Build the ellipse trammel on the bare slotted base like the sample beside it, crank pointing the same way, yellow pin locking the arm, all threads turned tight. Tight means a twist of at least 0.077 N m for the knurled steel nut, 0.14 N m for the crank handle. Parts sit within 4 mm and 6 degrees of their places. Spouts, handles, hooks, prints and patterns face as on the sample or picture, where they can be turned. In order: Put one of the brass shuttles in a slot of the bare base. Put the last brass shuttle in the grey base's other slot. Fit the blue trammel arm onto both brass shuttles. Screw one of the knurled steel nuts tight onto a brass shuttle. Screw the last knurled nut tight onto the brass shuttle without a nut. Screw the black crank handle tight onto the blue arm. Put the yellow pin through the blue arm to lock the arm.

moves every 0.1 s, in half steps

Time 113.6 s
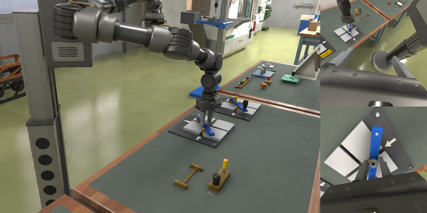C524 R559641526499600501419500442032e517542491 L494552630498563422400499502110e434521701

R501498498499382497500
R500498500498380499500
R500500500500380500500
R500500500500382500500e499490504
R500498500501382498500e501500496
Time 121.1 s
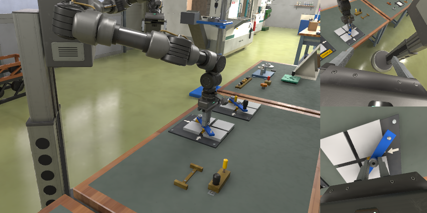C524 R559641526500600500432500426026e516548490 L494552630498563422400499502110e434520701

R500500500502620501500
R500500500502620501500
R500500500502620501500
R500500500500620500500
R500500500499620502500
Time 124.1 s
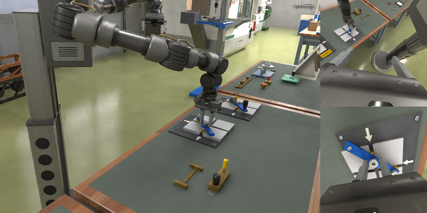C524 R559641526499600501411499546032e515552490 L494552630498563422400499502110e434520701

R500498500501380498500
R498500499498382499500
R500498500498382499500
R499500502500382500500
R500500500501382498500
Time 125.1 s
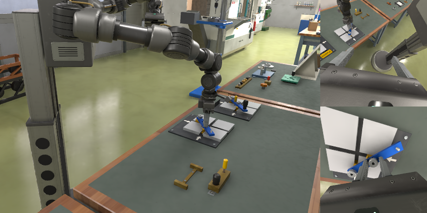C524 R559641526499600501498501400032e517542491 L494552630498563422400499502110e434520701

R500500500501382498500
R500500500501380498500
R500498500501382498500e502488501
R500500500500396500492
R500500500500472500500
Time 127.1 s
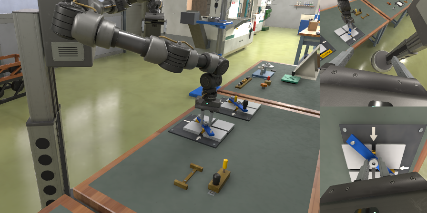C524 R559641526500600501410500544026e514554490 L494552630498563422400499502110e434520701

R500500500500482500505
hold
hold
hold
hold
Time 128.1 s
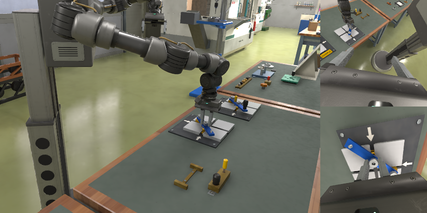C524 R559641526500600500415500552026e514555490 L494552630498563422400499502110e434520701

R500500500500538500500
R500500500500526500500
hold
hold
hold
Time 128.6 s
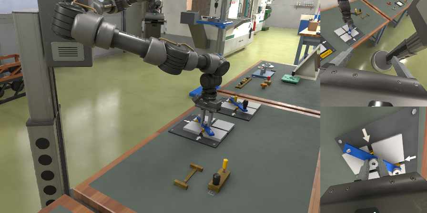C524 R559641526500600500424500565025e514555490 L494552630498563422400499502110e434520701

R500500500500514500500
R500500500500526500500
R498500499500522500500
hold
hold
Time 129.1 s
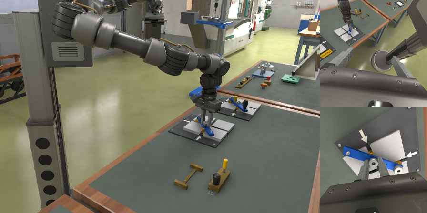C524 R559641526500600500431500573025e514556490 L494552630498563422400499502110e434520701

hold
R498500499502502501515
hold
hold
hold
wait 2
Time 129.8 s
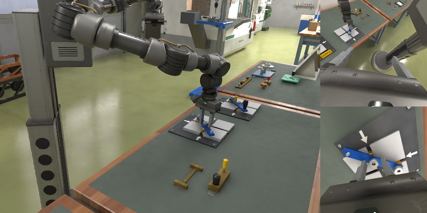C524 R559641526500600501432499573040e514556490 L494552630498563422400499502110e434520701

hold
hold
R500486500
R501472498e510472490
R501456491e513462477
R499450480498496499500e514458466
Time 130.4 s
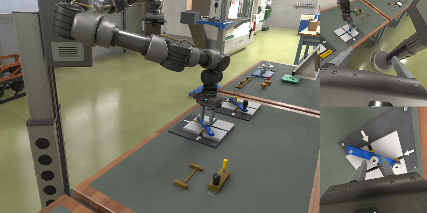C524 R559635525500600501432499573040e515552488 L494552630498563422400499502110e434520701

R499454458498486492500e510462429
R499464438497476486503e503460400
R499478424496470481500e496460388
R499486420496470478500e492460395
R501492418494468477500
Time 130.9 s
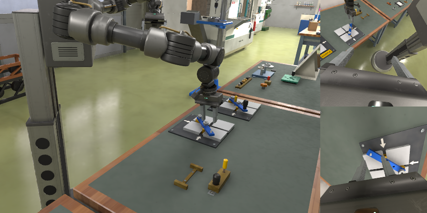C524 R559628509515599499419513557043e515542466 L494552630498563422400499502110e434520701

R499496420494468477500
R501498418491468477500
R501500413490468479504
R499498410488466482500
R497498406487466487500
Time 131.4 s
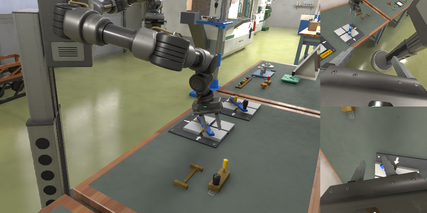C524 R559628487532595498410532530047e508540442 L494552630498563422400499502110e434520701

R496498403487464491500e458484423
R497500401487464498503
R495500402487464505500
R492502402488464511500
R491500407490466515500
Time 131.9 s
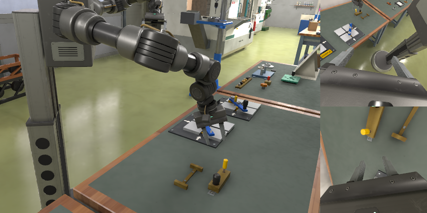C524 R557628463531595498405531498050e498536426 L494552630498563422400499502110e434520701

R491500411492468519500
R490502416494468523500
R488504419495468525504
R489504420496468524500e503482502
R488506422496468524500e514488512
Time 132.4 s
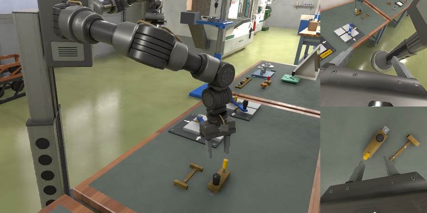C524 R555629443513599500405512470054e495533422 L494552630498563422400499502110e434520701

R490514426497470522500
R490522433498472521500
R494526455498480513500
R499524477498488506500
R499518494499494502500
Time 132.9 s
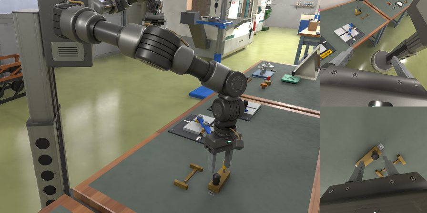C524 R553634431500600500411500454054e499535427 L494552630498563422400499502110e434520701

R498510499
hold
R500502500
hold
hold
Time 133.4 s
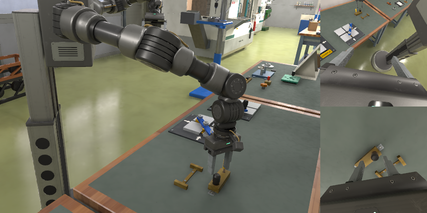C524 R553635431500600500412500453054e499536427 L494552630498563422400499502110e434520701

hold
hold
R497508498500500500497
R495518497
R496534495
R499540497
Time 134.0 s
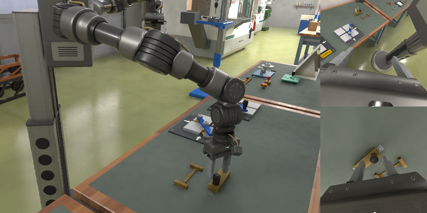C524 R552640430500600500411500453051e499538428 L494552630498563422400499502110e434520701

R498534499500500500492
R500522500
R500510500
R500506500
hold
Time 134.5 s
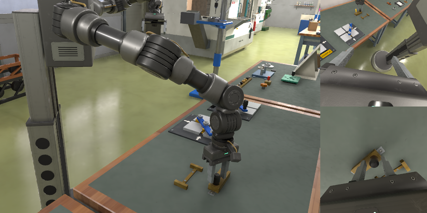C524 R553644430500600500411500454043e500541430 L494552630498563422400499502110e434520701

hold
hold
R497500501500500500476
hold
hold
hold
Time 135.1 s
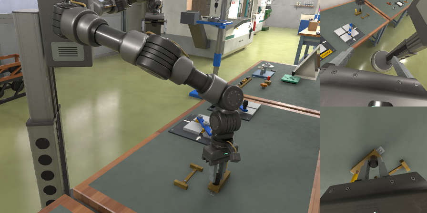C524 R552644430500600500411500453024e500542430 L494552630498563422400499502110e434520701

hold
hold
R500486500500500500494
R500466500
R502436504
R502414511
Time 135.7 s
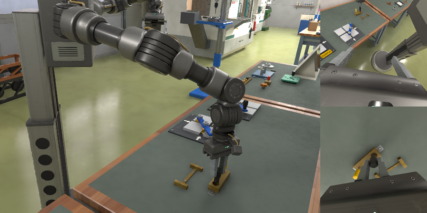C524 R553636431500600500412500453024e499538427 L494552630498563422400499502110e434520701

R502410528501496498500
R504424544501490496500
R509448557498480489500e492462490
R513464562496472481500
R515482566494468477500
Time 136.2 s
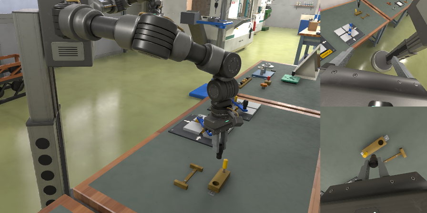C524 R555621443510599499420507441024e497527423 L494552630498563422400499502110e434520701

R514490568493468475500
R513496570493468475500
R515498571493468475500
R514500575490466479500
R515498578488466482500
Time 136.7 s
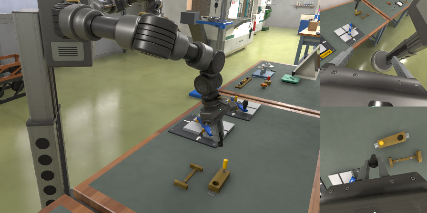C524 R558620460530595497442515420024e497527424 L494552630498563422400499502110e434520701

R514498582486464485500
R512498586486462493500e540492552
R511500587487462501500e544492564
R509500586487462508500e546488575
R505502581490464515500
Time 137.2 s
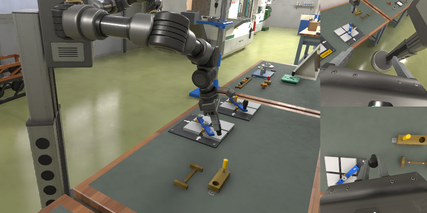C524 R561620481532595496471507405024e506526437 L494552630498563422400499502110e434521701

R506500577492466519500
R503502573494468523500
R502504572496468524500
R501508569496468527500
R500514568497468525500
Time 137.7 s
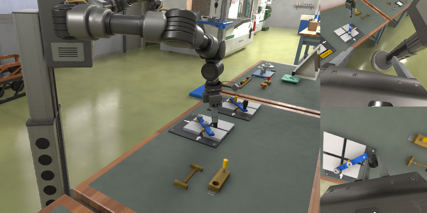C524 R562622499513599499498499400024e515525458 L494552630498563422400499502110e434521701

R501524562499470523500
R500534553500472522500
R499534533501478516500
R498528513500486507500
R500518500
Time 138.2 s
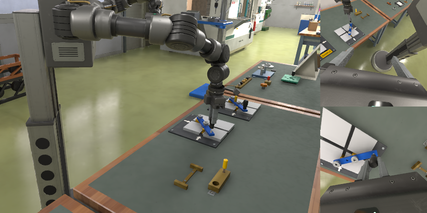C524 R562629509500600500517500401024e518531475 L494552630498563422400499502110e434521701

R499510497
R501504498
hold
hold
R500498500
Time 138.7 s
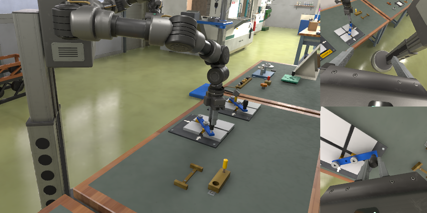C524 R562630508500600500517500401024e518532476 L494552630498563422400499502110e434521701

hold
R498498499502500501500
R498500499
R500504500
R502510501
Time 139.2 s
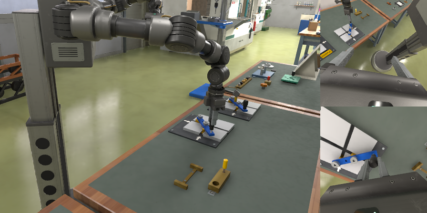C524 R562630508500600500517501401024e518532475 L494552630498563422400499502110e434521701

R500512500
R500512500
R499512497
R500510500
R500506500
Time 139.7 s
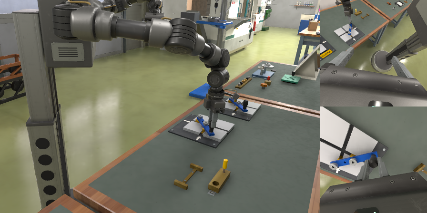C524 R562633508500600501517501401024e518534476 L494552630498563422400499502110e434521701

hold
hold
R499502497498544499500
R501502498498590499500
R501502498499618502500
R500502500499618502500
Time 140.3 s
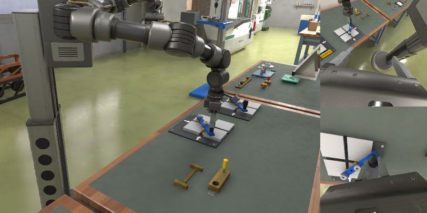C524 R562633508500600501470501405024e518537475 L494552630498563422400499502110e434521701

R500502500500620500500
R500502500498618499500e499518502
R500502500500618500500e499510502
R500502500500618500500
R500502500500620500500e501504503
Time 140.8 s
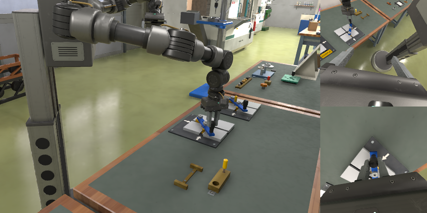C524 R562633508501600500403501475024e517541474 L494552630498563422400499502110e434520701

R500502500500620500500e501496503
R500502500500618500500
R500502500500618500500e501502503
R500502500500618500500e501498506
R500502500500620500500e499498502
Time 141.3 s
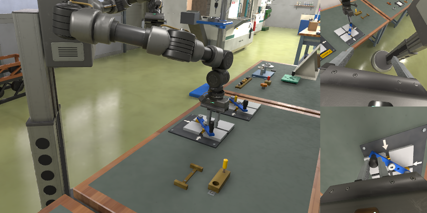C524 R562633508500600500427500569024e517541475 L493552630498563422400499502110e434520701

R500502500500620500500e497500501
R500502500500618500500e499500502
R502502501500618500500e498502503
R502502501501612498500
R502502501501574498500
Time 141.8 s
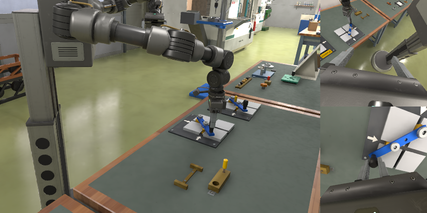C524 R562633508500600500519500598024e517542476 L494552630498563422400499502110e434520701

R500502500500532500500
hold
hold
R500502500500500500510
R500502500500500500506
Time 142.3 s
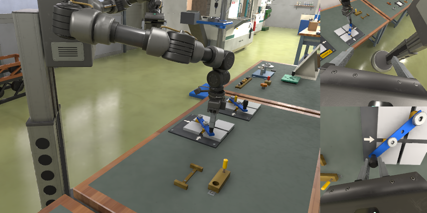C524 R562633508500600500533500594024e517543476 L494552630498563422400499502110e434520701

hold
hold
hold
hold
R500498500500492500500
R500498500500456500500
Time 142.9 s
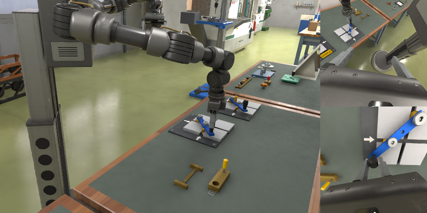C524 R562634508500600500532500595030e517543476 L494552630498563422400499502110e434520701

R500500500500414500500
R500500500500390500500e505474503
R500500500500384500500
R500498500500384500500
R498500499500384500500
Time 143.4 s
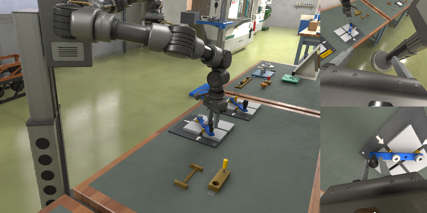C524 R562634509500600500449500586030e518538476 L494552630498563422400499502110e434520701

R500500500500384500500
R500500500500384500500
R500498500500384500500e505468511
R498498499500384500500
R500498500500384500500e501488503
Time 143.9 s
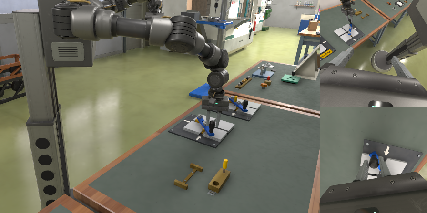C524 R562633508500600500400500505030e518531478 L494552630498563422400499502110e434520701

R500500500500384500500
R501502498500384500500e498502499
R501500498500384500500e502500501
R498500499500384500500e499502497
R498498499500384500500e501500498
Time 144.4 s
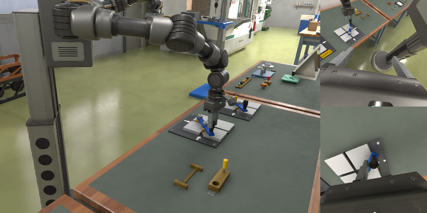C524 R562634508500600500441500419030e518531478 L494552630498563422400499502110e434520701

R500498500500384500500e500500500
R500500500500384500500e500504500
R500500500500384500500
R500500500500384500500e501498503
R500500500500382500500e499498502
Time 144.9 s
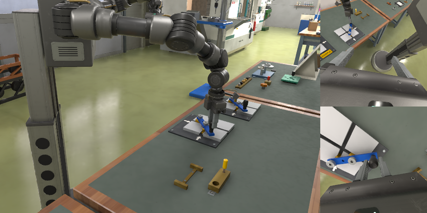C524 R562633508500600500535500406030e518531479 L494552630498563422400499502110e434520701

R500500500500384500500e498508496
R501500498500384500500e498502499
R500500500500384500500e498502499
R500500500500382500500e501496503
R498498499500384500500e501500498
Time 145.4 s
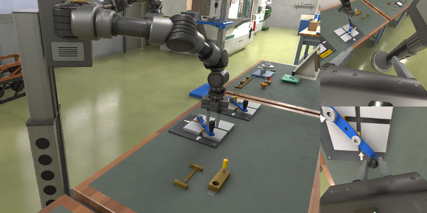C524 R562634508500600500598500479030e518531478 L494552630498563422400499502110e434520701

R500498500500384500500
R500500500500392500500
R500500500500428500500
hold
R500500500500494500500
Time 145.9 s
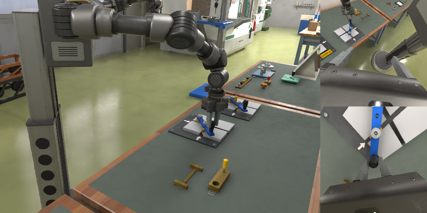C524 R562633508500600500588500548030e518529479 L494552630498563422400499502110e434520701

R500500500500500500492
hold
hold
hold
R500500500500508500500
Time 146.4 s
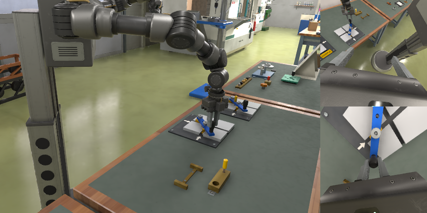C524 R562633508500600500588500548024e518529480 L494552630498563422400499502110e434520701

R500500500500546500497
R500500500500588500500
R500500500500614500500
R500500500500620500500
R498500499500618500500
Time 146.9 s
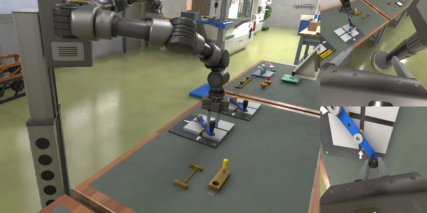C524 R562633508500600500596500471024e518534478 L494552630498563422400499502110e434520701

R498500499500620500500
R499500502501620498500
R500500500501622498500
R500500500500622500500
R500500500500620500500
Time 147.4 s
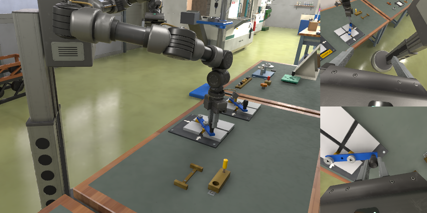C524 R562633508500600500525500403024e517540476 L494552630498563422400499502110e434520701

R499500502500620500500e497512498
R500500500501618498500e502500497
R500500500500620500500
R500500500500620500500e498500499
R500500500500622500500e500498500
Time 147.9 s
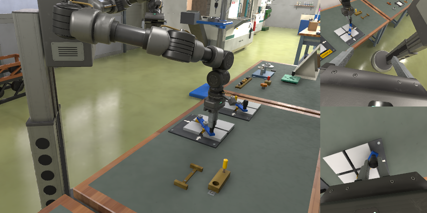C524 R562633509500600500430500428024e517542475 L494552630498563422400499502110e434520701

R500500500500620500500e502496501
R500500500500620500500e500500500
R500500500500620500500e500498500
R498500499498620499500
R498500499498620499500e500502500
